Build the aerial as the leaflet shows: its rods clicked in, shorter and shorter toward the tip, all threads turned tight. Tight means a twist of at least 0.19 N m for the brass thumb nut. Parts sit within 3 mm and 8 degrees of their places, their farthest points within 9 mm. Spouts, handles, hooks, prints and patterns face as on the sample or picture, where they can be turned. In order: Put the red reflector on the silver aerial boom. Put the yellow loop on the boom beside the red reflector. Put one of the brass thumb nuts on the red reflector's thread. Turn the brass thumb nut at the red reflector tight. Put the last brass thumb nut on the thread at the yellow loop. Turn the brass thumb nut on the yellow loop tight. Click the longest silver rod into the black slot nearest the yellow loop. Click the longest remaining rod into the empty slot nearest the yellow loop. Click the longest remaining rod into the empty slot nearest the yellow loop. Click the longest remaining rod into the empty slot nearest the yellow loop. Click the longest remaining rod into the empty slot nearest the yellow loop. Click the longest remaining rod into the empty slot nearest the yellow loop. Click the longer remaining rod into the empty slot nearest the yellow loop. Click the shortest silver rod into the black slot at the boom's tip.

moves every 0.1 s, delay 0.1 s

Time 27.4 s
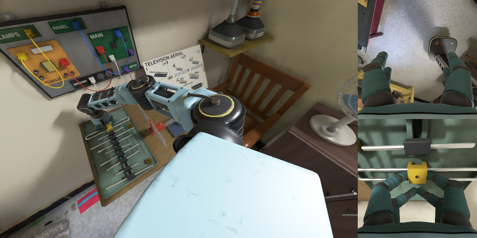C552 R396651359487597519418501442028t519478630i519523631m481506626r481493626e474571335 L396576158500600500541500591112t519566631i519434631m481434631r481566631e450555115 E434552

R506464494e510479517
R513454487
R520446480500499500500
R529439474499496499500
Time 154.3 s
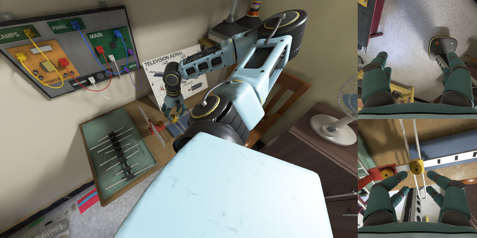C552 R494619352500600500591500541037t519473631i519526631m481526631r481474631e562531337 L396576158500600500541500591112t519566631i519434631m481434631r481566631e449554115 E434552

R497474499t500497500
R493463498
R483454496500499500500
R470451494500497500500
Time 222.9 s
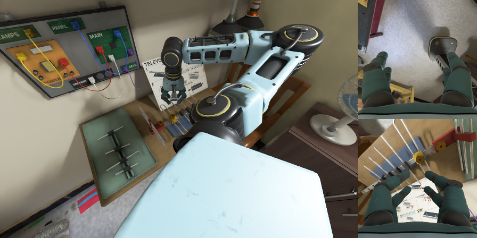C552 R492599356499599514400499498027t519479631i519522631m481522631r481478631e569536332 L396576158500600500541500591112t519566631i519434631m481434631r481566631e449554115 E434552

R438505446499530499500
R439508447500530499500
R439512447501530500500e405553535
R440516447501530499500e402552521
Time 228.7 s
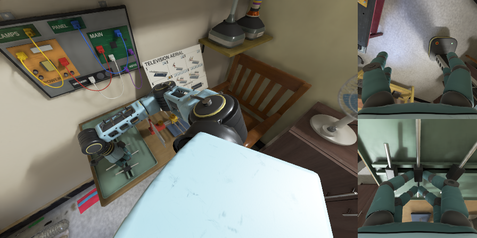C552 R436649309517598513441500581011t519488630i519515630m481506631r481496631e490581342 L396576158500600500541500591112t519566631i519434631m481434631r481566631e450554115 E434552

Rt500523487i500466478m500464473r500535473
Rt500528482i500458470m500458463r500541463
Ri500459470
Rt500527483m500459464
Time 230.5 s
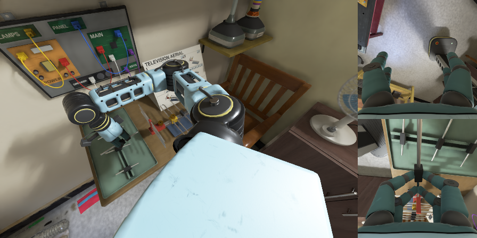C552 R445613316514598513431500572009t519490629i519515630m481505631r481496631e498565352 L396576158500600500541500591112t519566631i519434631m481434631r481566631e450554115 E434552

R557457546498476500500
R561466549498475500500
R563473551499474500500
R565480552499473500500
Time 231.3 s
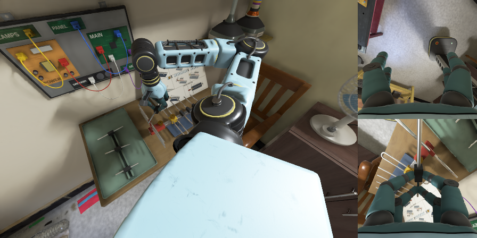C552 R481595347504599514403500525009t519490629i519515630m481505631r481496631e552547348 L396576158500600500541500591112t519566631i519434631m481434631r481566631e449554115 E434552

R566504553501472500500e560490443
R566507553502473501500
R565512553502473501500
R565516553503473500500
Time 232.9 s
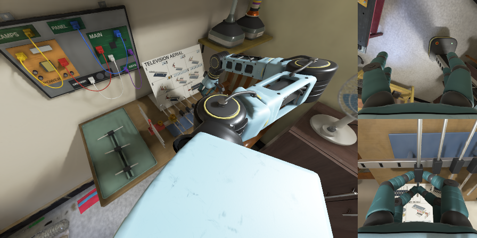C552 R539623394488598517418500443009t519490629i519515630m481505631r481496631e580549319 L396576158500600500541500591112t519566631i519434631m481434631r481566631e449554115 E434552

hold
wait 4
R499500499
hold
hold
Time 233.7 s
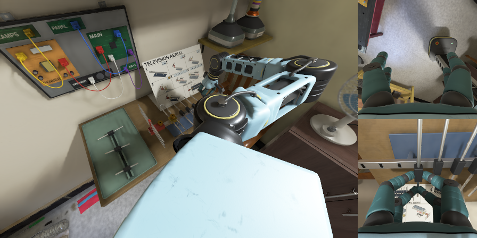C552 R539623394488598517418500443009t519490629i519515630m481505631r481496631e580549319 L396576158500600500541500591112t519566631i519434631m481434631r481566631e449554115 E434552

Ri501459468
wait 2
R500501500500498501500
R501503500500497502500
R502505500500497503500
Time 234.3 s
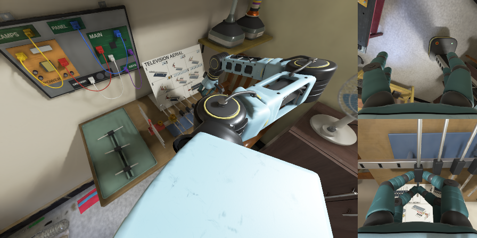C552 R538623394488598517418500443009t519490629i519515630m481505631r481496631e580549319 L396576158500600500541500591112t519566631i519434631m481434631r481566631e449554115 E434552

R502506500499498503500
R501506500
R500507500
R500507500
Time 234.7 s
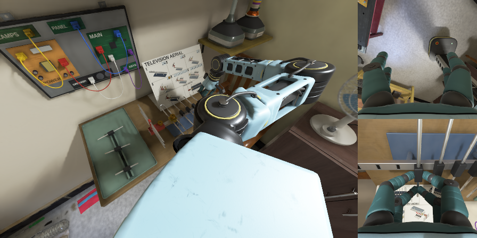C552 R539625394484597516419497441009t519490629i519515630m481505631r481496631e580550319 L396576158500600500541500591112t519566631i519434631m481434631r481566631e449554115 E434552

R500506500
R500505500
R500505499
R500507499
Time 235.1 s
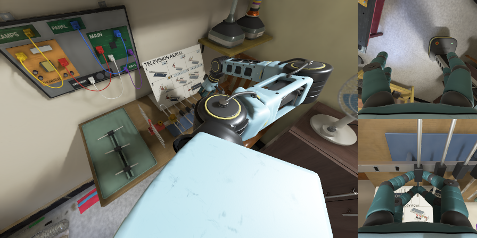C552 R539627394484597516420497441009t519490629i519515630m481505631r481496631e579550320 L396576158500600500541500591112t519566631i519434631m481434631r481566631e449554115 E434552

R500510499
R500514500
R501516499
R501516500e499507501
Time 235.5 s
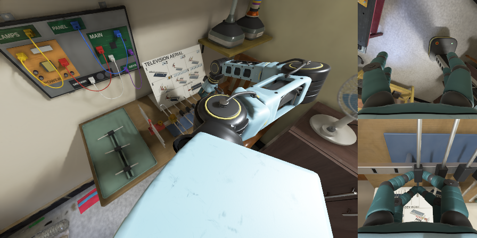C552 R539630394484597516420497441009t519489629i519514630m481505631r481496631e579551321 L396576158500600500541500591112t519566631i519434631m481434631r481566631e449554115 E434552

R501514500t500527483i500461472
R501506500
R501498500
R501496500
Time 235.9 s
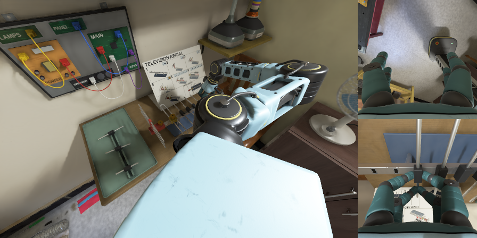C552 R539630395485597516420497441009t519489629i519514629m481505631r481496631e579552322 L396577158500600500541500591112t519566631i519434631m481434631r481566631e449554116 E434552

hold
hold
hold
hold
R500499499
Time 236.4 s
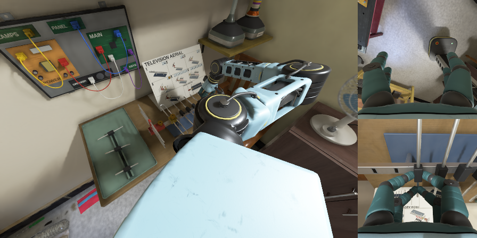C552 R539629394484597516419497441009t519489629i519514630m481505631r481496631e579551320 L396576158500600500541500591112t519566631i519434631m481434631r481566631e449554114 E434552

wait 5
Rm500460464r500540463
Rm500461464r500539463
Rt500526485i500461472m500463466r500537465
Rt500513494i500479490m500481487r500519487
R501497499t500499500i500501500m500504500r500496500
Rt500498500i500502500m500507500r500493500
Rt500496500i500504500m500508501r500491501
R500498500t500491500i500508500m500517500r500483500
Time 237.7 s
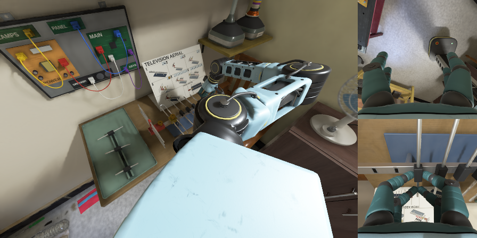C552 R539629394484597516420497441014t519487629i519517630m481508630r481493631e579551320 L396576158500600500541500591112t519566631i519434631m481434631r481566631e449554115 E434552

Rt500489501i500510500m500514500
Rt500495502i500505501m500510500
Ri500499500m500503500r500496500
Ri500497501
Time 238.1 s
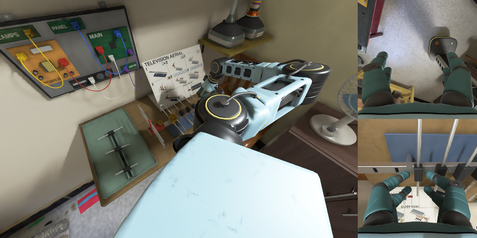C552 R539629394484597516420497441031t519477630i519525630m481523631r481478631e579551320 L396576158500600500541500591112t519566631i519434631m481434631r481566631e449554115 E434552

R500499499
Rr500501500
Rm500499500
hold
Rm500499500r500501500
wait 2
R500494500
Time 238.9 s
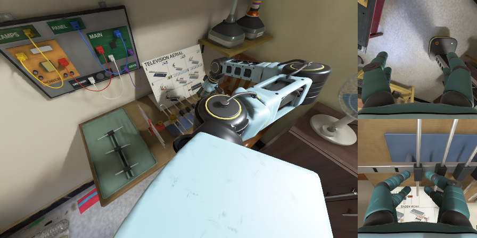C552 R539628394484597516420497441027t519479631i519522631m481522631r481478631e579551320 L396576158500600500541500591112t519566631i519434631m481434631r481566631e449554115 E434552

R500487500
R499477500
R497468498500501500500
R486462494500504500500
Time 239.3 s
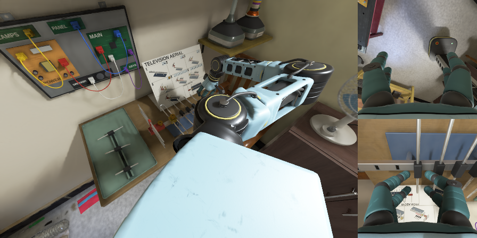C552 R539625394484597516420497441027t519479631i519522631m481522631r481478631e580550319 L396576158500600500541500591112t519566631i519434631m481434631r481566631e449554115 E434552

R472460489499509500500
R455462483497515499500
R441465479496519499500e490491517
R432470476496523499500e485495525
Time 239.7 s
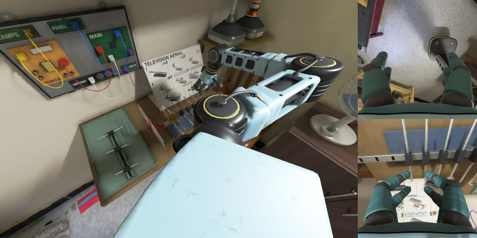C552 R531613391486598517415497447027t519479631i519522631m481522631r481478631e580546319 L396576158500600500541500591112t519566631i519434631m481434631r481566631e449554115 E434552

R427474474497524499500
R425478473497526499500
R423481472497526499500
R423485471497527499500
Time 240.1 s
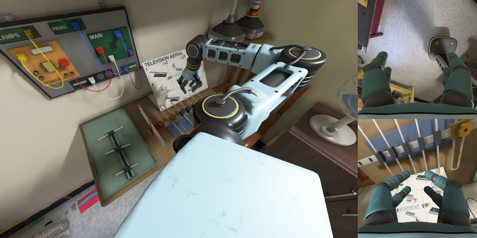C552 R510605384492598516405497470027t519479631i519522631m481522631r481478631e574545328 L396577158500600500541500591112t519566631i519434631m481434631r481566631e449554115 E434552

R422488471498527499500
R422491471499527499500
R422493470499527500500
R422496470499527500500
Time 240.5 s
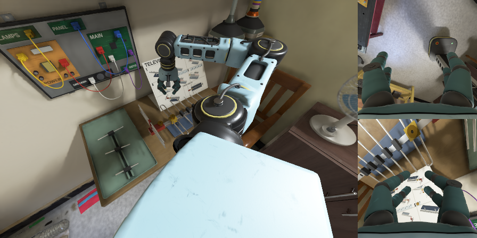C552 R485601376498599515400499499027t519479631i519522631m481522631r481478631e559547343 L396577158500600500541500591112t519566631i519434631m481434631r481566631e449554115 E434552

R422499470500527500500
R421503470500527499500
R422506470501527499500
R422511470501527499500
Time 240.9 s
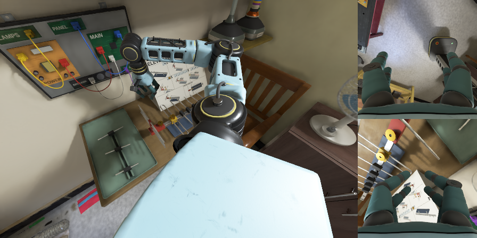C552 R461600367504599514404500528027t519479631i519522631m481522631r481478631e535552354 L396577158500600500541500591112t519566631i519434631m481434631r481566631e450554114 E434552

R423515471502526499500
R425522471503526499500e416512487
R427528472503525499500e417513478
R431537474503524499500e424514471
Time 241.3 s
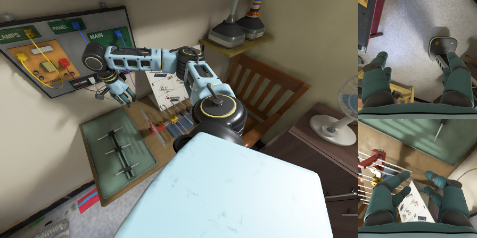C552 R436604358511599513416502554027t519479631i519522631m481522631r481478631e507558355 L396576158500600500541500591112t519566631i519434631m481434631r481566631e450554114 E434552

R436545476503522500500e430517465
R447555480503518500500e442519463
R459559485503514501500
R473556490502509501500
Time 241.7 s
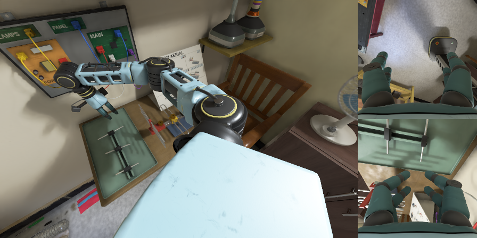C552 R416617351516598512432502573027t519479631i519522631m481522631r481478631e484562345 L396576158500600500541500591112t519566631i519434631m481434631r481566631e450554115 E434552

R484549495502505501500
R493538498
R498528501501501501500
R500517501
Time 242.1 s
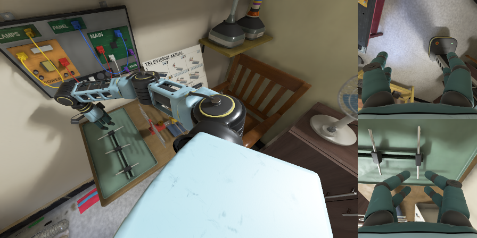C552 R408633348518598512438501579027t519479631i519522631m481522631r481478631e475568337 L396576158500600500541500591112t519566631i519434631m481434631r481566631e450554115 E434552

hold
hold
R502501501
hold
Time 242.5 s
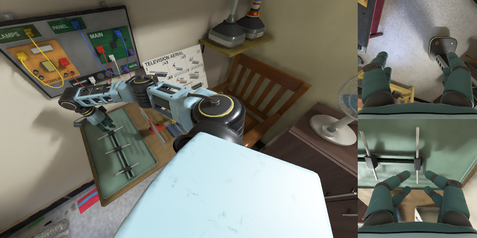C552 R408637348517598512439501579027t519479631i519522631m481522631r481478631e474570335 L396576158500600500541500591112t519566631i519434631m481434631r481566631e450554115 E434552

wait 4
R502499501
hold
hold
hold
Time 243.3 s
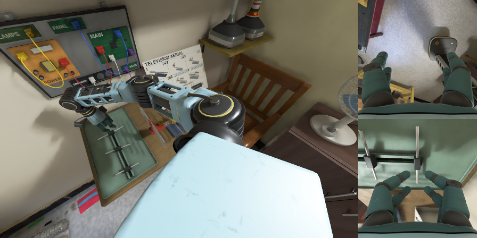C552 R408637348517598512439501579027t519479631i519522631m481522631r481478631e474570336 L396576158500600500541500591112t519566631i519434631m481434631r481566631e450554115 E434552

R502504500
R502509500
R502517500500501501500
R502522501
R502524500
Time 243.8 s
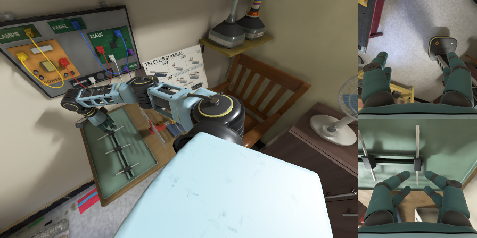C552 R408640348517598512439501579027t519479631i519522631m481522631r481478631e474571335 L396576158500600500541500591112t519566631i519434631m481434631r481566631e450554115 E434552

R502523500
R501518500
R501512500
R501507500
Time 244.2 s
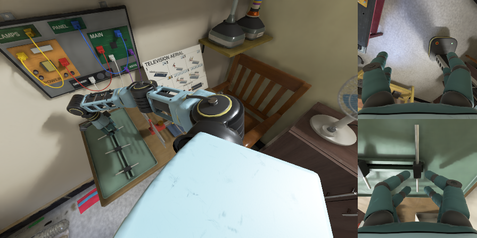C552 R408647348517598512440500580027t519479631i519522631m481522631r481478631e473574333 L396576158500600500541500591112t519566631i519434631m481434631r481566631e450554115 E434552

hold
hold
hold
hold
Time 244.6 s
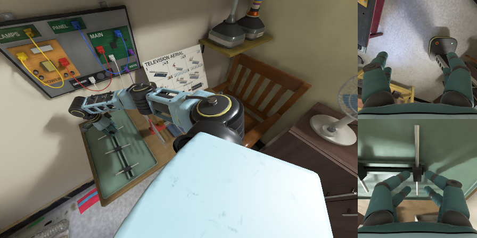C552 R408649348516598512439500580027t519479631i519522631m481522631r481478631e473575332 L396576158500600500541500591112t519566631i519434631m481434631r481566631e450554115 E434552

Rt500505500i500494500m500496500r500504500
hold
Rt500505500i500494500m500496500r500504500
Rt500505500i500494500m500496500r500504500
Rt500505500i500494500m500496500r500504500
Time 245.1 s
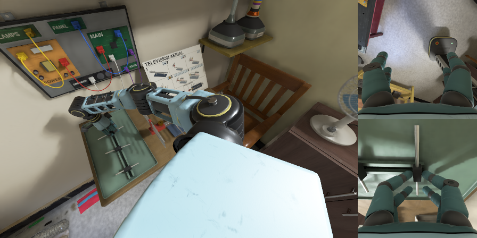C552 R408649348516598512439500580016t519484631i519516631m481518631r481482631e473575332 L396576158500600500541500591112t519566631i519434631m481434631r481566631e450554115 E434552

Rt500503500i500494500m500496501r500504501
Rt500500499i500499499m500496500r500504500
Rm500496500r500505500
Rm500495500r500505500
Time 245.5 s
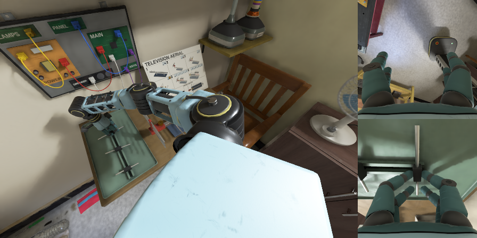C552 R408649348516598512439500580014t519485631i519515632m481514631r481486631e473575332 L396576158500600500541500591112t519566631i519434631m481434631r481566631e450554115 E434552

Rm500495500r500505500
Rt499500500m500495500r500505500
Rm500495500r500505500
Rm500495500r500505500
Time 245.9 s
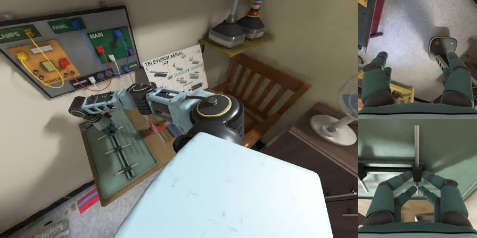C552 R408649348516598512439500580015t519485631i519515631m481509631r481492631e473575332 L396576158500600500541500591112t519566631i519434631m481434631r481566631e450554115 E434552

Rt500506498i500490496m500492496r500509496
Rt500518492i500473486m500475484r500525484
Rt500528484i500460472m500463469r500537469
Rt500529482i500459469m500462466r500538465
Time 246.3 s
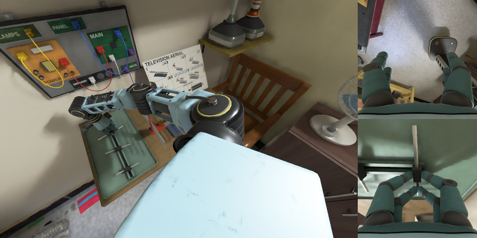C552 R408649348516598512439500580010t518486630i519513630m481505630r481495630e473575332 L396576158500600500541500591112t519566631i519434631m481434631r481566631e450554115 E434552

Ri500459469m500462467r500538466
hold
Rt501527484
Ri500459468
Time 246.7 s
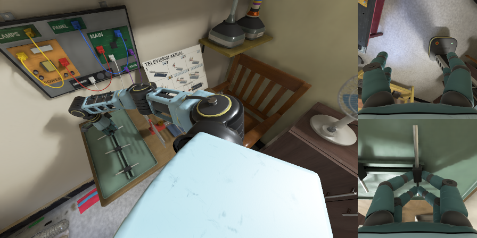C552 R408649348516598512439500580009t518488629i519513630m481505630r481496630e473575332 L396576158500600500541500591112t519566631i519434631m481434631r481566631e450554115 E434552

hold
hold
R502493500
R502486500
